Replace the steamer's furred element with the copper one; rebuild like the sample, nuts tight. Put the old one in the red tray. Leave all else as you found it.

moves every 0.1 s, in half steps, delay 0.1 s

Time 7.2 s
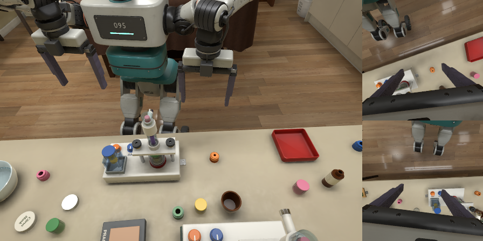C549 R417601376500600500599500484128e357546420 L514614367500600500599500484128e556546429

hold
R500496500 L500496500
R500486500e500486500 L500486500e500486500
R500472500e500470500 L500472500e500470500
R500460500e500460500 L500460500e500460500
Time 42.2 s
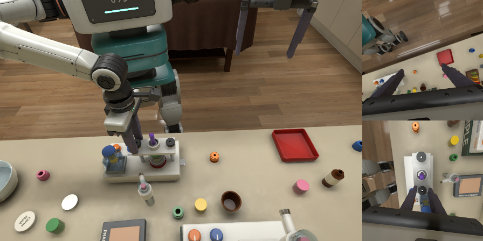C549 R460628335500600500475500403038e391534343 L554578375500600500599500484128e580536441

R500500500500610500500e508480506
R500500500500610500500
R500498500500610500500
R500500500500610500500
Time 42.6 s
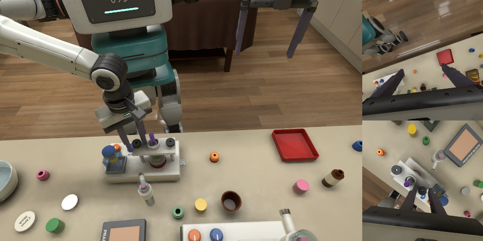C549 R460628335500600500412500453038e392530345 L554578375500600500599500484128e580536441

R500500500500610500500e514474510
R500500500500610500500
R500498500500610500500
R500500500500610500500
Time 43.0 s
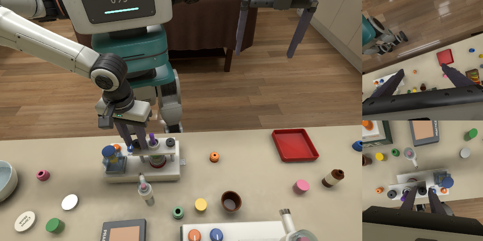C549 R460628335500600500406500534038e394525346 L554578375500600500599500484128e580536441

R500500500500608500500
R500500500500608502500
R500500500500602500500
R500500500500564500500
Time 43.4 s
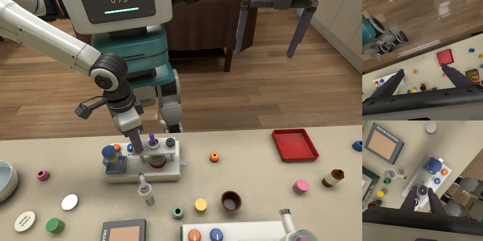C549 R460628335500600500462500592038e398521349 L554578375500600500599500484128e580536441

R500500500500522500500
R500500500500504500500
hold
hold
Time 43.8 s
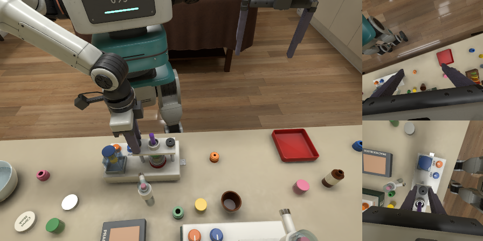C549 R460627335500600500490500599038e399519350 L554578375500600500599500484128e580536441

R500500500500498500483
hold
hold
hold
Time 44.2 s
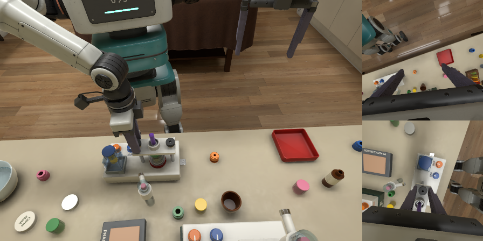C549 R460627335500600500489500599031e399519350 L554578375500600500599500484128e580536441

hold
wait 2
R500500498500498500490
R500500498500488500500
R500500498500450500500
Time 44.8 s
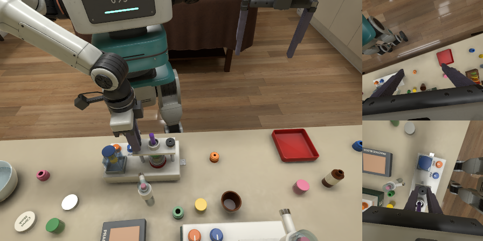C549 R460627335500600500487500599026e399519350 L554578376500600500599500484128e580536441

R500500500500412500500
R500500500500394500500
R500500500500390500500
R500500500500390500500
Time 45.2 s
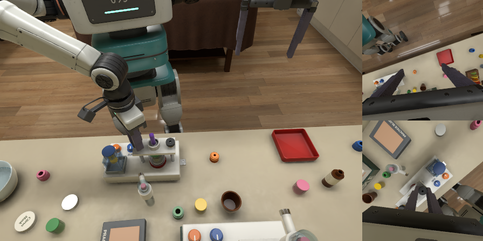C549 R460627335500600500430500571026e396523348 L554578375500600500599500484128e580536441

R500500500500390500500
R500500500500390500500e492518492
R500500500500390500500
R500500500500390500500
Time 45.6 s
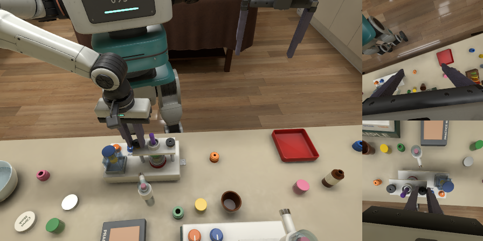C549 R460627335500600500400500496026e393528345 L554577375500600500599500484128e580536441

R500500500500390500500
R500500500500390500500
R500500500500390500500
R500500500500390500500e496510498
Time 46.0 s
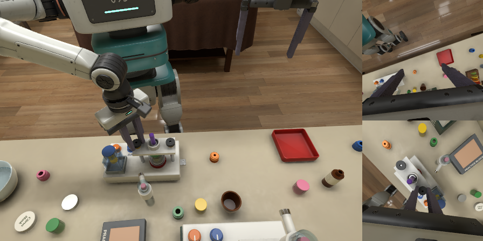C549 R460627335500600500436500423026e391532344 L554578375500600500599500484128e580536441

R500500498500390500500
R500500498500390500500
R500500498500390500500
R500500498500390500500
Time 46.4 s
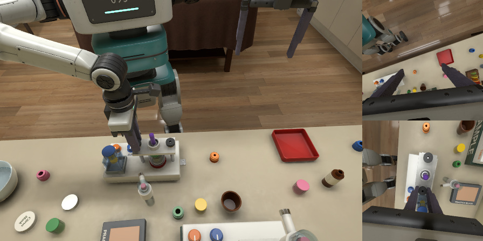C549 R460627335500600500514500401026e390535343 L554578376500600500599500484128e580536441

R500500498500390500500
R500500498500390500500e496508498
R500500498500390500500
R500500498500390500500
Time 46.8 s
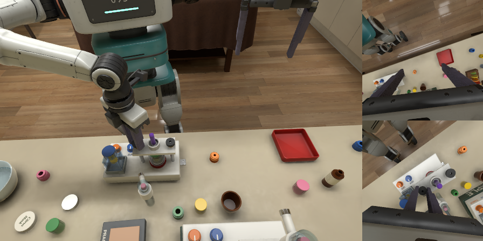C549 R460627335500600500583500444026e389539342 L554577375500600500599500484128e580536441

R500500498500390500500
R500500498500390500500e496504500
R500500498500390498500
R500500498500388500500
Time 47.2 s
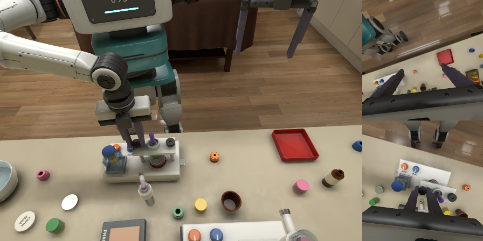C549 R460627335500600500597500524026e388541342 L554578376500600500599500484128e580536441

R500500498500390500500
R500500498500390498500
R500500498500398500500
R500500498500436500500e500498500
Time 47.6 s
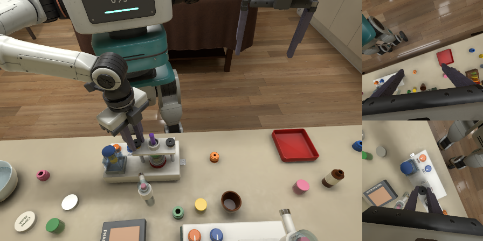C549 R460627335500600500548500588026e387543342 L554578376500600500599500484128e580536441

hold
R500500498500496500500
hold
hold
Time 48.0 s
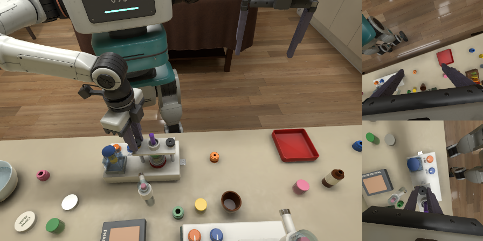C549 R460627335500600500530500595026e388543342 L554578376500600500599500484128e580536441

R500500498500500500512
hold
R500500498500502500500
hold
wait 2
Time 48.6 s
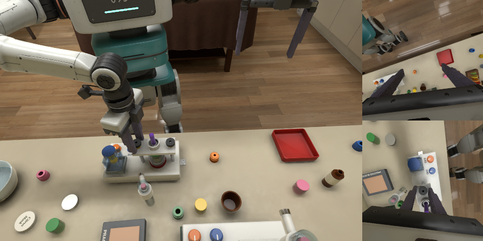C549 R460627335500600500531500595038e387543342 L554578375500600500599500484128e580536441

R500500502500508500500
R500500502500546500500
R500500500500588500500
R502500500500606500500
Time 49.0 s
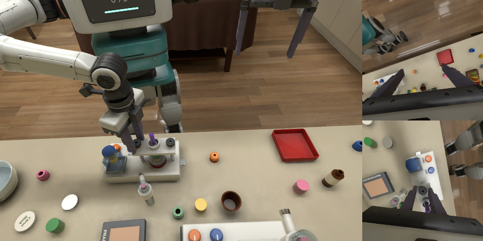C549 R460627335500600500545500589038e387543342 L554578375500600500599500484128e580536441

R502500500500610500500e502488502
R500500500500610500500
R498500500500610500500
R500500500500610500500
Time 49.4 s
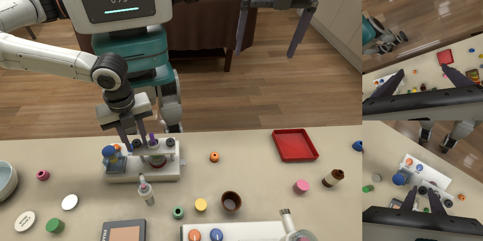C549 R460627335500600500596500529038e388541342 L554578375500600500599500484128e580536441

R500500500500610500500e504488502
R500500500500610500500
R500500500500610498500
R500500500500610500500
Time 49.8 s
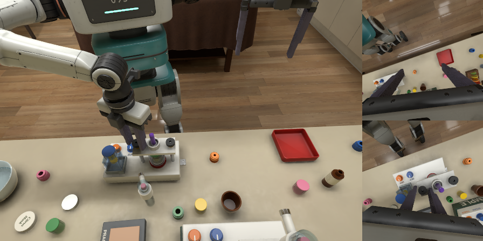C549 R460627335500600500586500448038e389539342 L554578375500600500599500484128e580536441

R500500500500610500500e506482504
R500500500500610500500
R500500502500610500500
R500500500500610500500
